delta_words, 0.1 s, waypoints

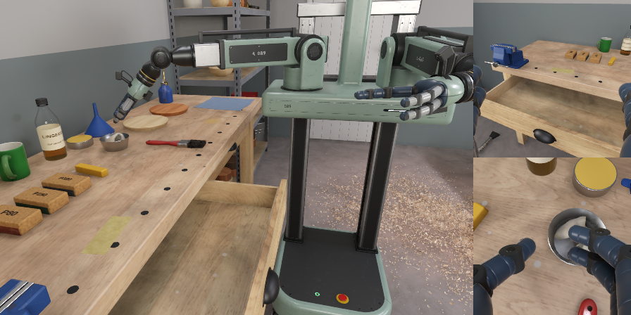R -400 284 1031, -65 76 -6, -14 -4 99, 31, tips 0 -25 146, 12 24 147, -12 24 147. L 274 145 595, -98 11 -17, -16 5 99, 126, tips 0 75 145, 12 -74 147, -12 -74 147. Camera 1292, -1 39 92, 100 2 0

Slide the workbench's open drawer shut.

R right 22 down 1 near 38 tipaway 2 ccw 1 tipleft 1 open 1t500500500i500500500m500500500 L near 1
